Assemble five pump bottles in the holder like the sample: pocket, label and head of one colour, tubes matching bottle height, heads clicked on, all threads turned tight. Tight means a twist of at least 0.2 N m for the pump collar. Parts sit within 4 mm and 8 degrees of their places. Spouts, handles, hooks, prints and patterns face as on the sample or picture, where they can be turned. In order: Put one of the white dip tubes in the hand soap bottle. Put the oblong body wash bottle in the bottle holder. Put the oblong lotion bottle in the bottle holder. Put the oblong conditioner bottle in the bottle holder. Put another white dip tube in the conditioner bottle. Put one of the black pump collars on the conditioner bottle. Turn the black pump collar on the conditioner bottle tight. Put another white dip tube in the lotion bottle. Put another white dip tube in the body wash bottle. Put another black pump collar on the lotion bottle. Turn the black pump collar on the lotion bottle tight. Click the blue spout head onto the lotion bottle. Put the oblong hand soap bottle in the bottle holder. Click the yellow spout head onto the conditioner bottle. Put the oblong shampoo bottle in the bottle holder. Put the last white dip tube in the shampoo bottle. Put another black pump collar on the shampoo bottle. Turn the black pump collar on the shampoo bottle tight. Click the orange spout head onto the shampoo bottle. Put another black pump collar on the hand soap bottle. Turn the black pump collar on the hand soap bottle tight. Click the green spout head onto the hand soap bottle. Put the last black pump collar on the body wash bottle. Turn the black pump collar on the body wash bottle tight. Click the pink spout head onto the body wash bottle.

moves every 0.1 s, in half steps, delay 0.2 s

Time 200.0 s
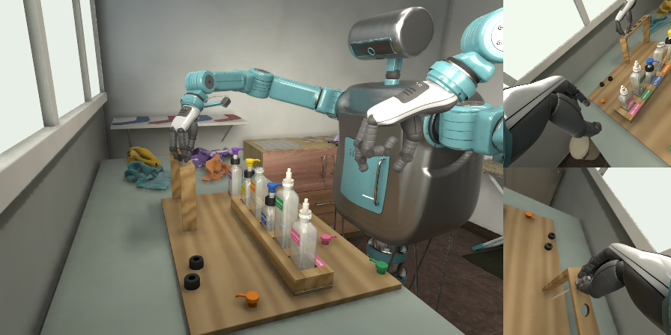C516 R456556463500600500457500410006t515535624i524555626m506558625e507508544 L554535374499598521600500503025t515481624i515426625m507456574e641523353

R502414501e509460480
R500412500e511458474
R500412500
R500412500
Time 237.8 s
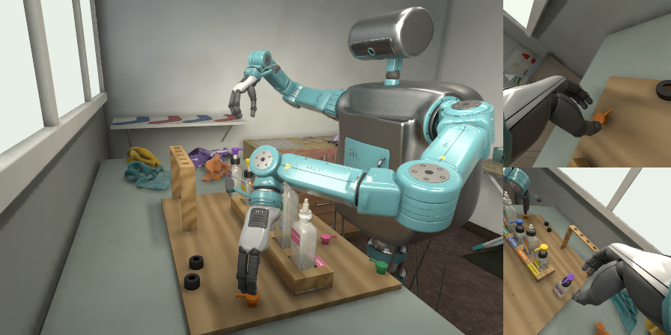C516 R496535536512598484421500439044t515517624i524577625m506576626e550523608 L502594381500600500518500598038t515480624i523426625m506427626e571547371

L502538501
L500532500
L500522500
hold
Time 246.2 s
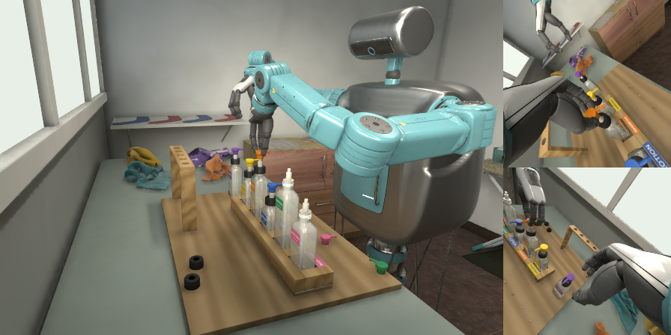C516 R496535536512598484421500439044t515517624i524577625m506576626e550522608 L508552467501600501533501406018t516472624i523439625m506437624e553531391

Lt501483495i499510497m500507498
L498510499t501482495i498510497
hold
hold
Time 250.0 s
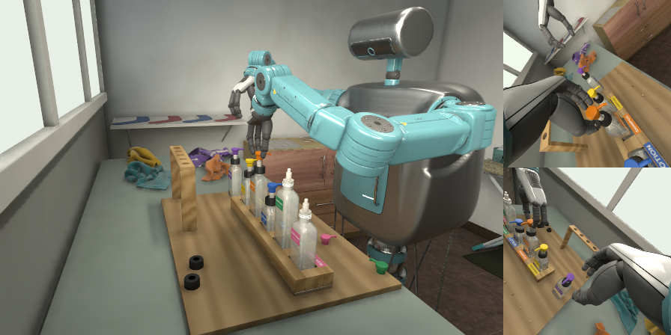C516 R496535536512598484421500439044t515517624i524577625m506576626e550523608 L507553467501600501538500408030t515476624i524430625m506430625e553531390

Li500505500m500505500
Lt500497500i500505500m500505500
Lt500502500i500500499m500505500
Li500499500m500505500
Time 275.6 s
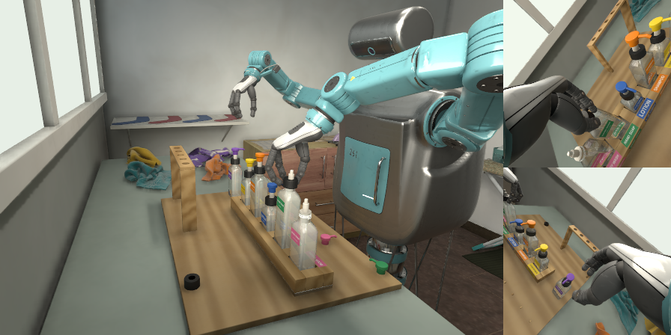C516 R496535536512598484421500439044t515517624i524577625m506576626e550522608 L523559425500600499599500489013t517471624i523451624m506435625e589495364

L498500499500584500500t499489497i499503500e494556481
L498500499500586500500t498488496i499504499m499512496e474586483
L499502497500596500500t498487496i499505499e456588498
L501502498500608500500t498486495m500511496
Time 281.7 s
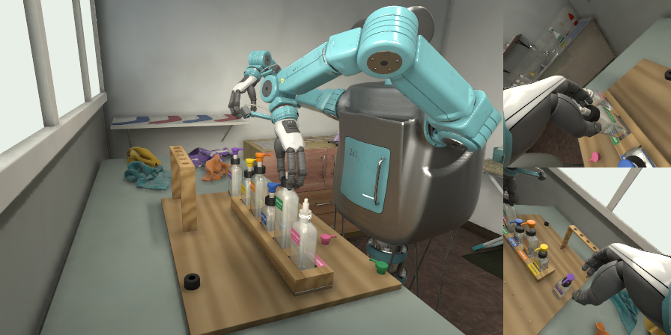C516 R496535536512598484421500439044t515517624i524577625m506576626e550522608 L522559425500600500466500594040t515481624i524425625m506425625e560487401

L500500500500502500500t500496500i500505500m500505500
L500500500500504500500
L500500500500506500500t500496500i500505500m500505500
L500500500500508500500t500496500i500505500m500505500
L500500500500512500500i500505500m500505500
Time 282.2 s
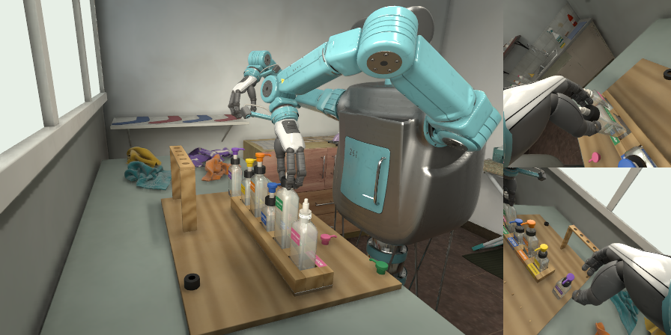C516 R496535536512598484421500439044t515517624i524577625m506576626e550522608 L522560425500600500468500595035t515479624i524429625m506429625e560487400

L500500500500518500500t500496500i500505500m500505500
L500500500500538500500t500501500i500505500m500499500
L500500500500560500500t500495499i499502499m500503499
L500500500500582500500t501483496i499507498m500508497e531482466
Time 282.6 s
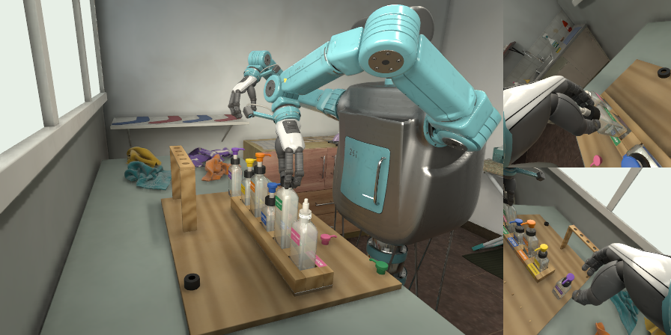C516 R496535536512598484421500439044t515517624i524577625m506576626e550522608 L522559425500600500476500597028t515477624i524434626m506433626e561487400

L500500500500596500500t502472491i498511496m499513495
L500500500500602500500t503470489i498514495m499514494
L500500500500602500500t502471490i498515495m499515494
L500500500500602500500e557512422
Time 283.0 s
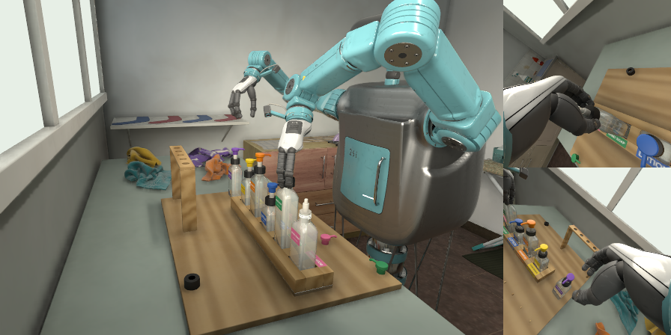C516 R496535536512598484421500439044t515517624i524577625m506576626e550522608 L522560425500600500531500595025t516475624i524435625m507433625e567484393

L500500500502602501500
L502500501502602501500e569532418
L503502499500602500500
L501502498500600500500
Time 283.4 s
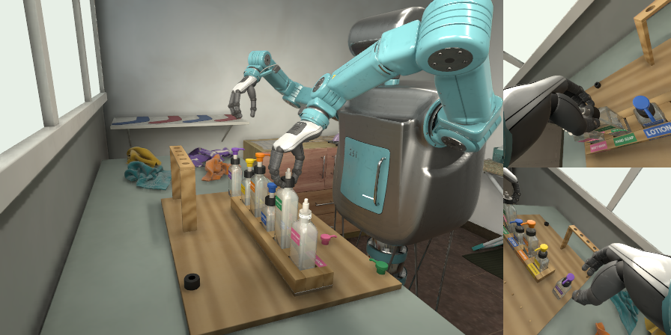C516 R496535536512598484421500439044t515517624i524577625m506576626e550523608 L522560425500600500587500549024t516474624i524435625m506434625e578487377

L500502500500598500500e549544449
L500500500500592500500
L498500499500586500500
L498500499500584500500e500558477
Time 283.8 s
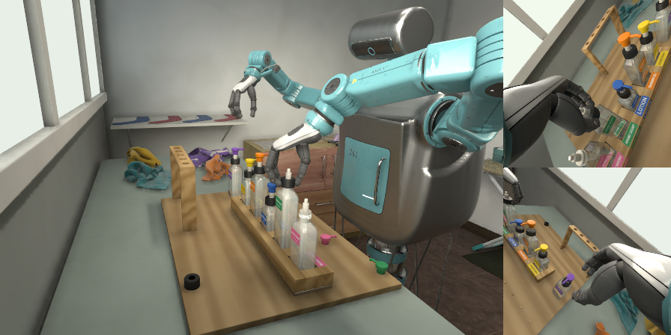C516 R496535536512598484421500439044t515517624i524577625m506576626e550523608 L523560425500600500598500479024t516474624i524435625m506434625e590496363

L498500499500586500500e481580481
L501502498500588500500e469584491
L501502498500584500500
L500500500500572500500
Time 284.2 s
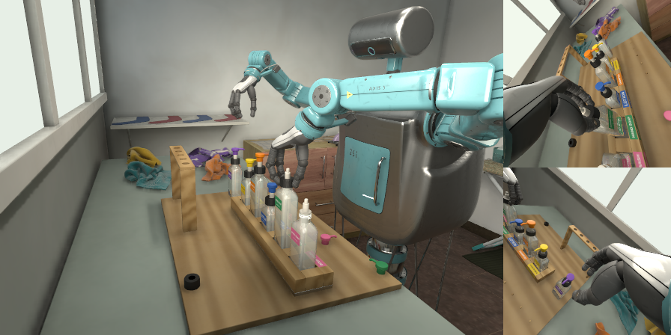C516 R496535536512598484421500439044t515517624i524577625m506576626e550522608 L522560425500600500568500427024t516474624i524435625m506434625e591507358

L499500502500542500500
hold
L502500501499502502500
hold
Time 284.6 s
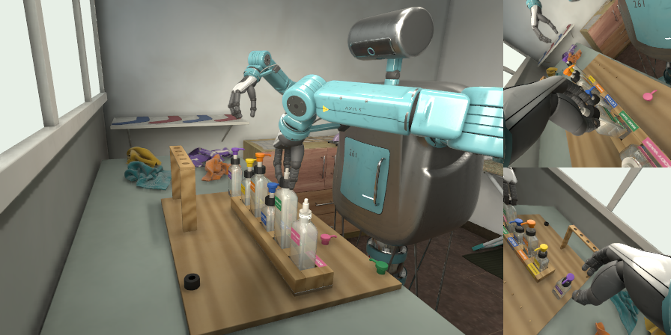C516 R496535536512598484421500439044t515517624i524577625m506576626e550523608 L522560425501600500526500404024t516474624i524435625m506434625e584516360

hold
L498500499500524500500
L501500498500548500500
L500500500500560500500e457504527
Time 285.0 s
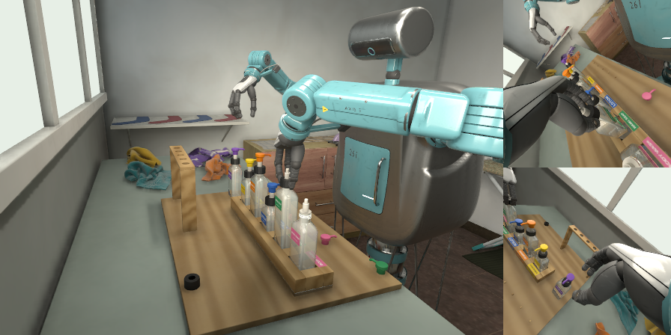C516 R496535536512598484421500439044t515517624i524577625m506576626e550523608 L523560425500600500525500403024t516474624i524435625m506434625e584516360

L500500500500556500500
L500500500500536500500
hold
hold
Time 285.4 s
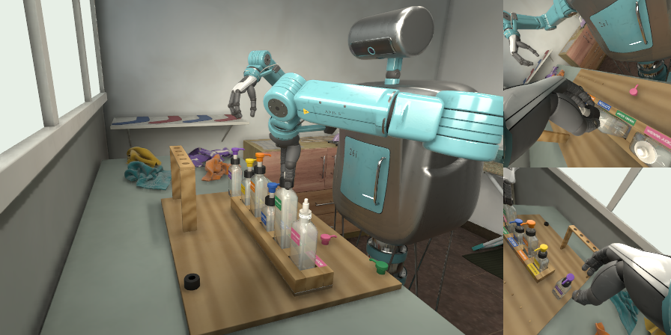C516 R496535536512598484421500439044t515517624i524577625m506576626e550522608 L523560425500600500488500401024t516474624i524435625m506434625e576518364

hold
hold
L500500500500524500500
L500500500500550500500
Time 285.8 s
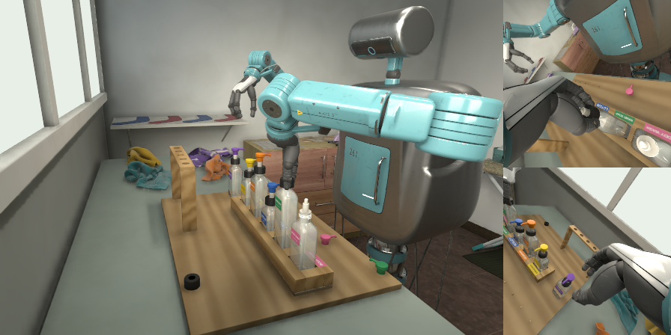C516 R496535536512598484421500439044t515517624i524577625m506576626e550522608 L523560425500600500482500402024t515474624i524435625m506434625e575518365

L499500502500560500500
L497500501498556499500
L500500500498536499500t501471490
Le493492508
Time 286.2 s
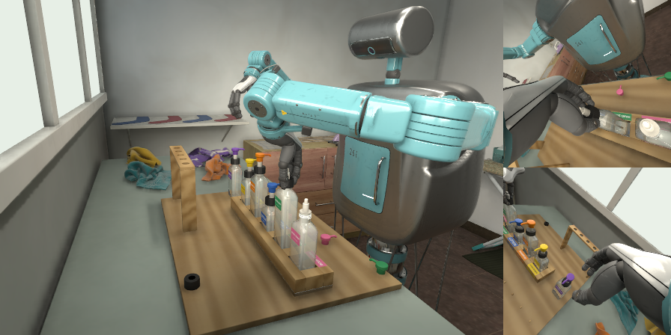C516 R496535536512598484421500439044t515517624i524577625m506576626e550522608 L523560425500600501451500413024t515474624i524435625m506434625e569519370

L501500498500502500500
hold
hold
L500500500500518500500
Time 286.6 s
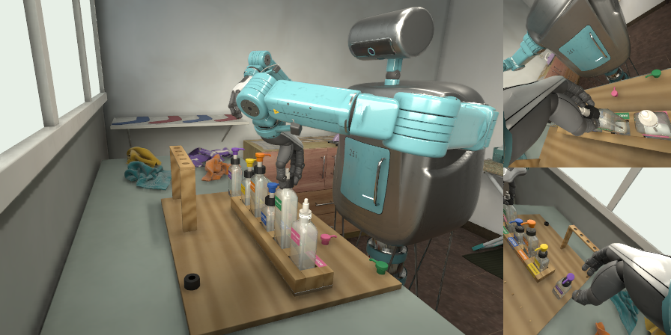C516 R496535536512598484421500439044t515517624i524577625m506576626e550523608 L523560425500600500442500419024t515474624i524436625m506434625e566519373

L500500500500538500500
L499500502500548500500
L499500502500546500500
L500500500500528500500
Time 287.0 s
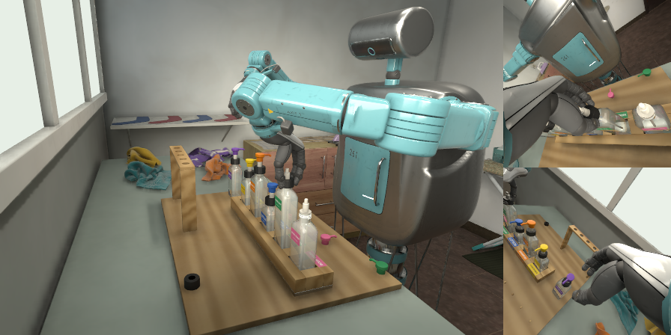C516 R496535536512598484421500439044t515517624i524577625m506576626e550523608 L523560425500600500429500430024t515474624i524436625m506434625e564519376

hold
hold
hold
hold
L499498502t501485496i499507498m500508497
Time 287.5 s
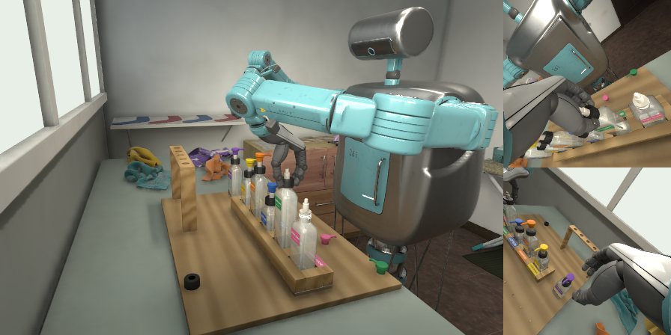C516 R496535536512598484421500439044t515517624i524577625m506576626e550523608 L523560425500600500418501443024t515474624i524436625m506434625e560520380

L499498502500496500500t501500500i500501500m500501500
L499498502500488500500t500501500i500499500m500499500
L500498500500476500500t500501500i500498500m500498500e514494484
L500500500500456500500t500501500i500497500m500498500
L499500497500434500500t500502500i500497500m500497500
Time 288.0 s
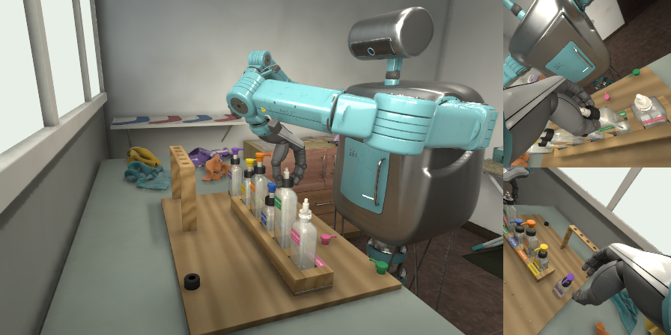C516 R496535536512598484421500439044t515517624i524577625m506576626e550523608 L522560425500600500422501438028t515477624i524434625m506432626e560519379

L501500498500412500500t500506500i500493500m500493500e559498440
L501500498500396500500t500505500i500493500m500494500
L500498500500390500500t500503500e581488437
L500500500500390500500
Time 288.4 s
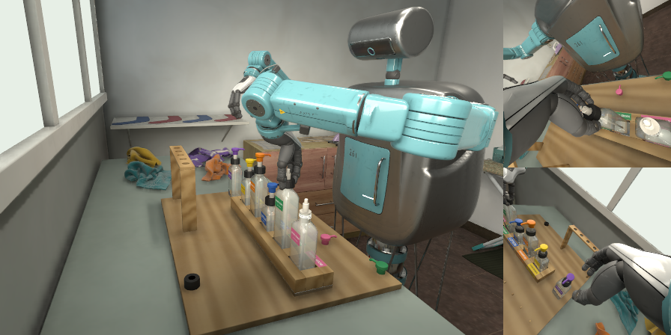C516 R496535536513598484421500439044t515517624i524577625m506576626e550523608 L522560425500600500463500407037t515480624i524429625m506427626e568519371

L500500500501392503500i499499500e578470457
L500500500501394503500
L502498501502400501500e551450486
L501498503503406499500
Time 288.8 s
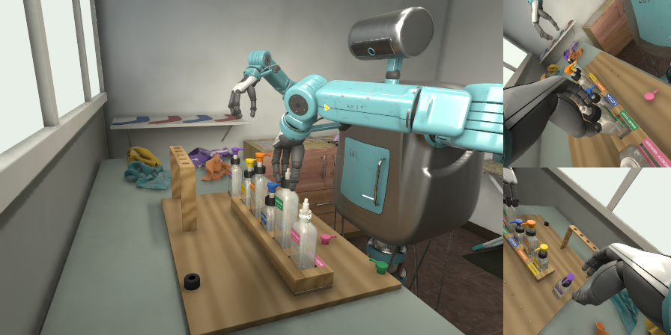C516 R496535536512598484421500439044t515517624i524577625m506576626e550523608 L522560425500600499540499408042t515482624i524425625m506425626e584515360

L499498502502410501500
L500500500500412500500
L498500499500412500500e473490516
L498500499500414500500
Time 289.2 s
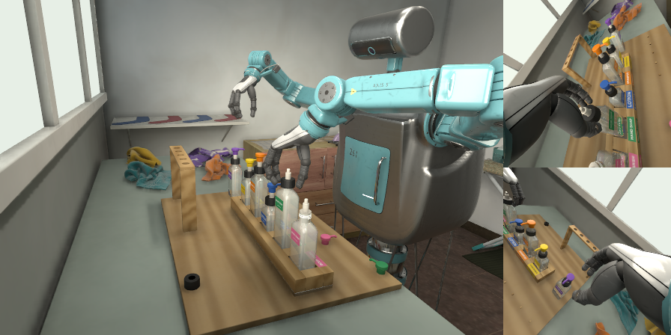C516 R496535536512598484421500439044t515517624i524577625m506576626e550522608 L523560425500600500588500453042t515482624i523425625m506425626e592506358

L497500501502420501500
L497498501501448503500
L500498500
L501500498500496500500
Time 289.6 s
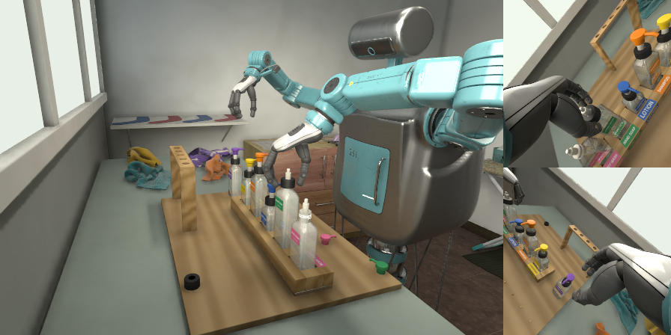C516 R496535536512598484421500439044t515517624i524577625m506576626e550522608 L522560425500600500600500509042t515482624i523425625m506425626e585502363

hold
hold
hold
Lt500497500i500502500m500503500
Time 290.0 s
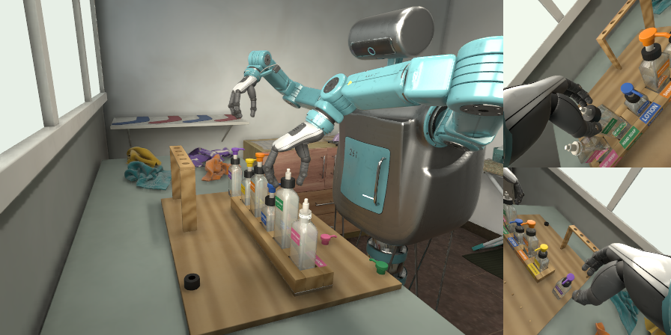C516 R496535536512598484421500439044t515517624i524577625m506576626e550522608 L522560425500600500599500513042t515482624i523425625m506425626e583502364

Lt500495500i500505500m500506500
Lt500495500
Lt500495500i500505500m500506500
Lt500496500i500505500m500506500
Lt500496500i500505500m500506500
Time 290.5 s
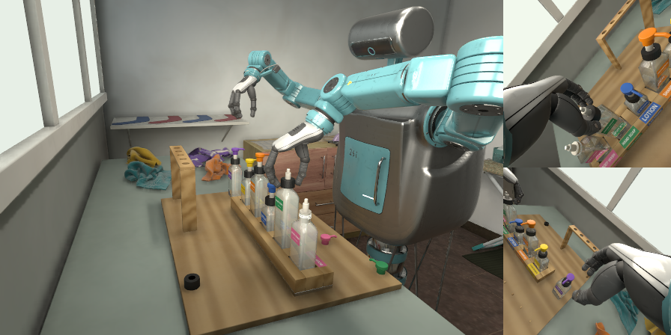C516 R496535536512598484421500439044t515517624i524577625m506576626e550522608 L522560425500600500599500513034t515478624i523429625m506429626e583502364

Lt500501500i500505500m500501499
Lt500498500i500501500m500502499
Lt501487497i500504499m500506497
Lt502476493i499508497m500511496
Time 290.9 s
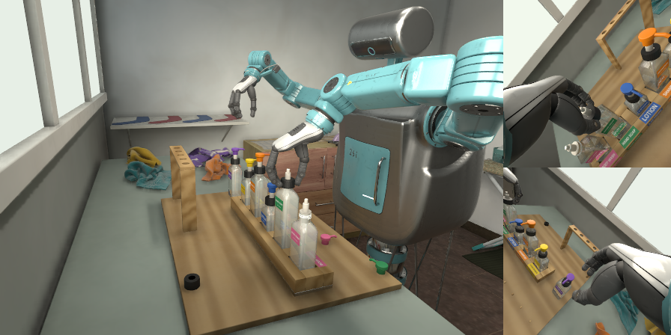C516 R496535536512598484421500439044t515517624i524577625m506576626e550522608 L522560425500600500599500513028t515477625i524434626m506433626e583502364

Li499509497m500511496
Lt502478494i499510497m499512496
hold
hold
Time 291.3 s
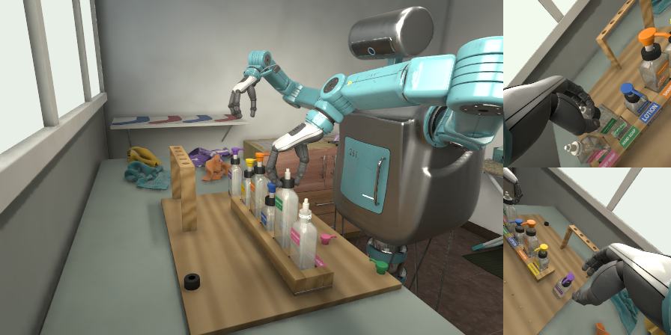C516 R496535536512598484421500439044t515517624i524577625m506576626e550522608 L522560425500600500599500513025t515474624i524434625m507433625e583502364

hold
L500500500500516500500
L500500500500532500500
L500500500500538500500
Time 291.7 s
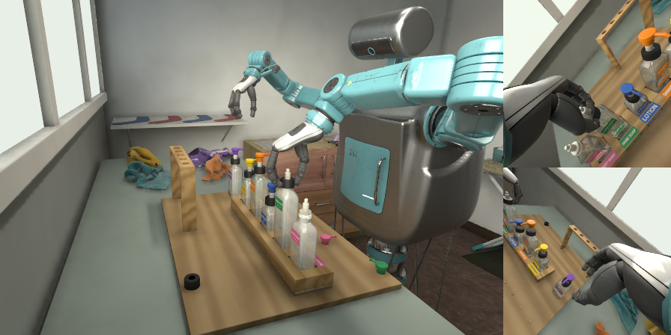C516 R496535536512598484421500439044t515517624i524577625m506576626e550522608 L522560425500600500599500513025t515475624i524435625m506434626e583502364

L500500500500536500500
L500498500500522500500t500475492i498511497m500512495
Lt499472491i498513496m500513495
L499500502500502500500t499470489i498514495m500514494
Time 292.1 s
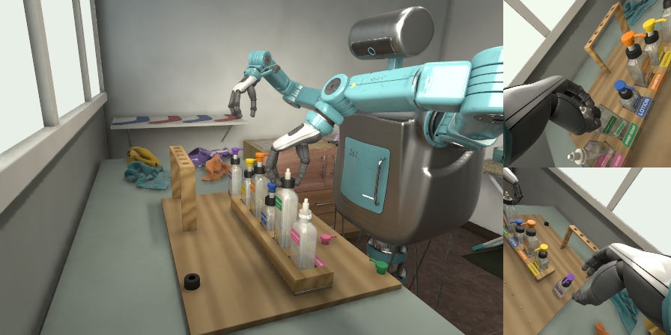C516 R496535536512598484421500439044t515517624i524577625m506576626e550522608 L522560425500600500599500489025t517475624i524434625m506435625e587505361

hold
hold
Lt498470489
L500498500500504500500
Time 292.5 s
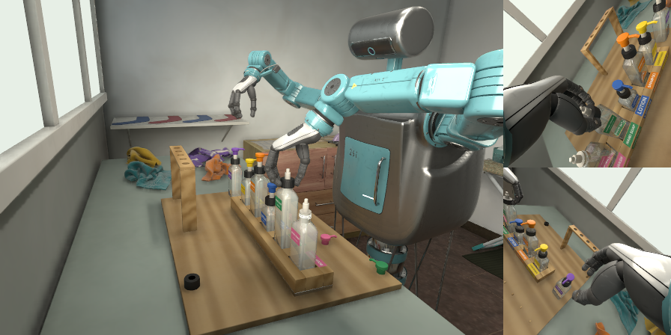C516 R496535536512598484421500439044t515517624i524577625m506576626e550522608 L522560425500600500599500486024t518474624i524434625m506435625e588505361

L500498500500516500500
L500500500500530500500
L500500500500536500500
L500500500502536501500
L500500500502524501500
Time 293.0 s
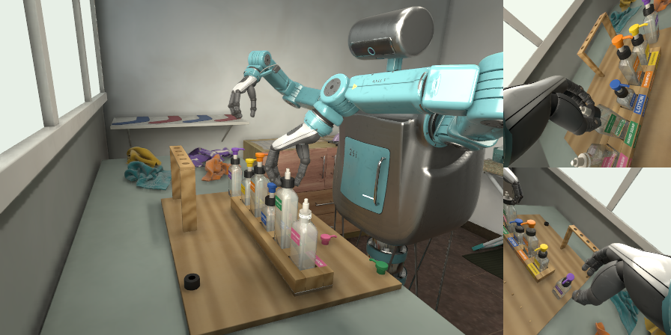C516 R496535536512598484421500439044t515517624i524577625m506576626e550522608 L522560425500600500597500475024t518474624i524434625m506435625e589506359

Lt495471489
hold
hold
hold
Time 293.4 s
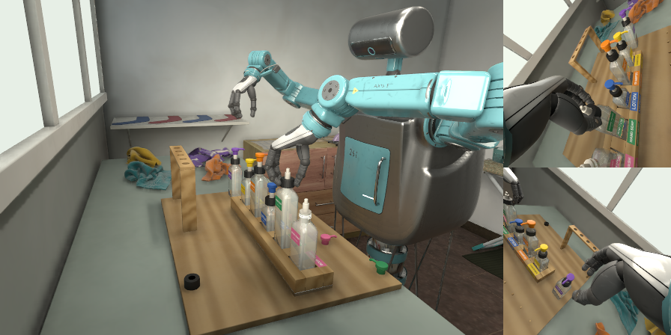C516 R496535536512598484421500439044t515517624i524577625m506576626e550522608 L522560425500600500592501460024t520474624i524434625m506436625e591508358

hold
L502500501t493471489m500513495
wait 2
L501500503500518500500t492471489e505498498
L501500503500532500500
L500500500500526500500
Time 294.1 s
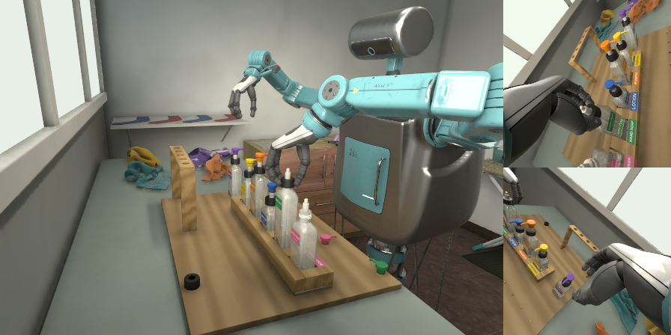C516 R496535536512598484421500439044t515517624i524577625m506576626e550522608 L522560425500600500592501460024t519474624i524434625m506435625e591508358

hold
hold
Lt491471489
hold
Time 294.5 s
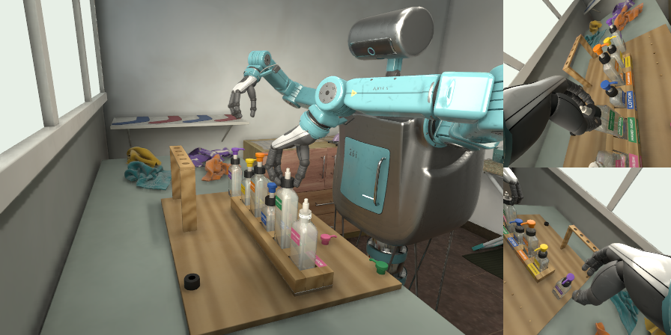C516 R496535536512598484421500439044t515517624i524577625m506576626e550522608 L522560425500600500585500447024t519474624i524434625m505436625e591509358

Lt494485496i499508498m501507498
Lt501500500i500501500m500501500
L502500501t500501500i500499500m500499500
Lt499501500i500498500m500498500
Lt498501500i500498500m500497500
Lt498502500i500498500m500497500
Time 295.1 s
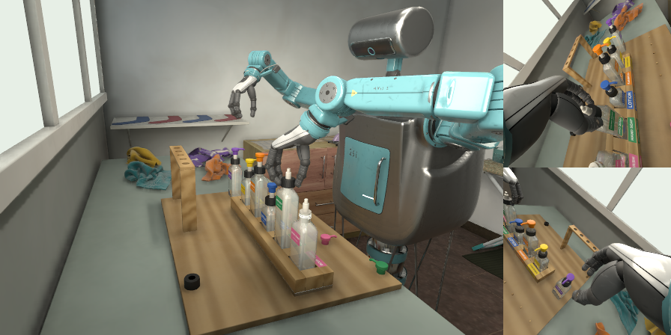C516 R496535536512598484421500439044t515517624i524577625m506576626e550522608 L523560425500600500585500447027t521476625i524432625m505435626e592509358

Lt497508500i500492500m500489500
Lt497507500m501490500
Lt497505500i500495500m501493500
hold
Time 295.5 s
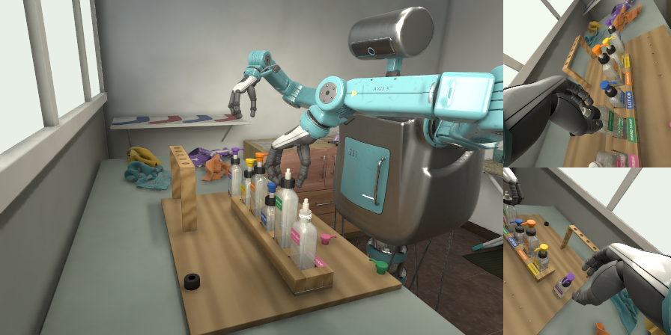C516 R496535536512598484421500439044t515517624i524577625m506576626e550522608 L523560425500600500584500446038t518480625i524427625m505428626e592509358

Lt498500500
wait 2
L500498500
L500494500
L500486500
L500474500
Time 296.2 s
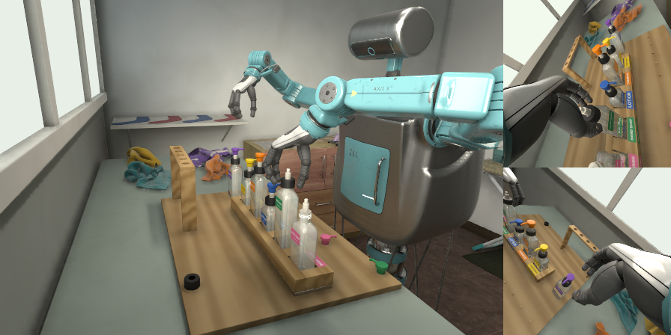C516 R496535536512598484421500439044t515517624i524577625m506576626e550522608 L523560425500600500584500446044t515483625i524423625m506423626e592509358

L500458500
L500454500
L499464502
L500480500
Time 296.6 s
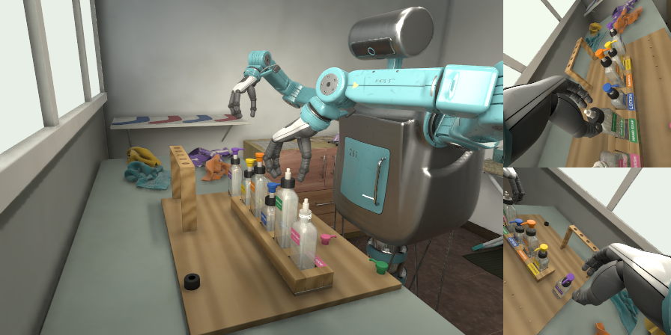C516 R496535536512598484421500439044t515517624i524577625m506576626e550522608 L523554425500600500584500446044t515483625i524423625m506423626e592507358

L500492500
hold
hold
Le502484505
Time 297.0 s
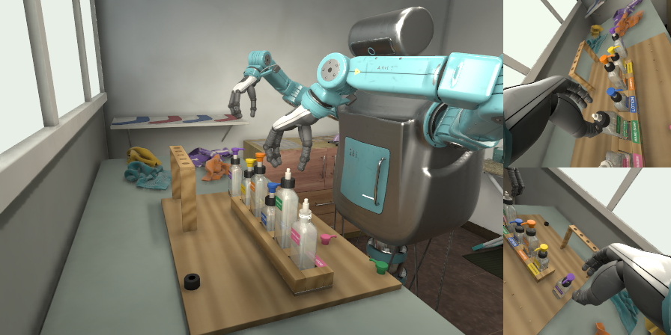C516 R496535536512598484421500439044t515517624i524577625m506576626e550522608 L523549425500600500584500446044t515483625i524423625m506423626e592505358

Le507468509
Le509462511
Le508462513
Le509458516
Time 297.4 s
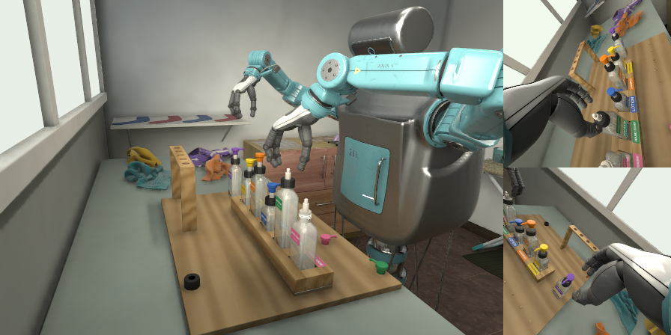C516 R496535536512598484421500439044t515517624i524577625m506576626e550522608 L523549425500600500584500446044t515483625i524423625m506423626e593502359

Le507464515
hold
hold
hold
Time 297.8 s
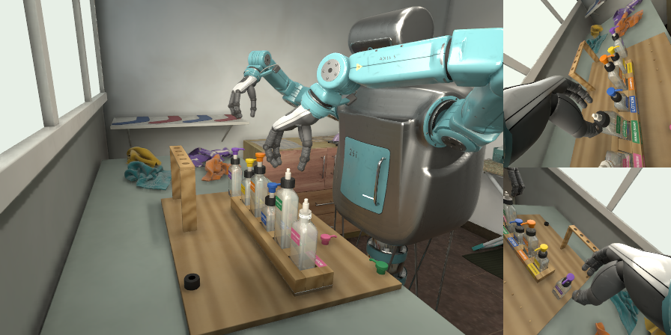C516 R496535536512598484421500439044t515517624i524577625m506576626e550522608 L523549425500600500584500446044t515483625i524423625m506423626e595494362

L501488498500510500500t500497500i499503500m500503500
L504476499500520500500t500495499i499502500m500503499
L514476496500530500500t501486498i499507499m500507498
L524482491500536500500t500496500i500502500m500502500
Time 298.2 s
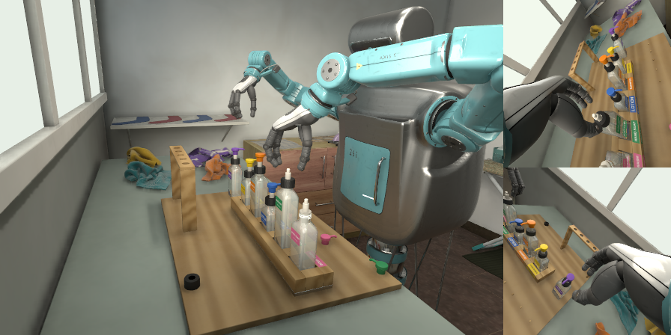C516 R496535536512598484421500439044t515517624i524577625m506576626e550522608 L523548425500600500583500444043t515483625i524424625m506424626e595494362

L536492489500538500500t500490498i500506499m500505499
L543502487500540500500t499506501i500498501m500498501
L548514485501540498500i500498500e523528483
L550520484501540498500
